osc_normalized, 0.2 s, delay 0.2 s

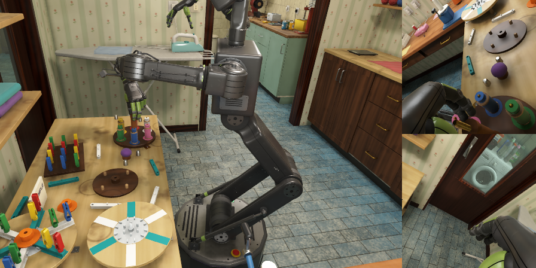R 287 -401 1207, 0 0 -100, 100 0 0, 96, tips 15 -12 123, 21 106 124, 4 106 125, -13 107 122, -28 104 102. L 434 37 894, 0 0 -100, 59 -81 0, 40, tips 15 -19 124, 23 -75 125, 7 -75 125, -10 -41 61, -21 -40 55. Base. Camera 106 1141 1437, 2 -87 -49, -100 -6 5

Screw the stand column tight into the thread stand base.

[0.000, 0.000, 0.000, 0.000, 0.000, 0.000, -1.00, 0.000, 0.000, 0.000, 0.000, 0.000, 0.000, 0.000, 0.000, 0.000, 0.000, 0.000, 0.000, 0.000, 0.000, 0.000, -0.001, 0.003, -0.002, 0.005, -0.006, 0.555, 0.16, 0.000, 0.000, 0.000, 0.000, 0.000, 0.000, 0.000, 0.000, 0.000, 0.000, -0.001, 0.007, -0.002, -0.001, 0.009, 0.000, 0.000, 0.000]
